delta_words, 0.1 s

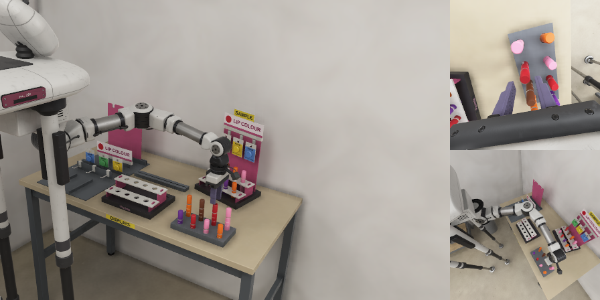R 31 808 1429, -1 100 0, -44 0 -90, 36. Base. Camera 948, 3 39 92, 100 -8 0

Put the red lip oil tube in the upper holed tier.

R down 2 away 1 tipaway 0 B500500500
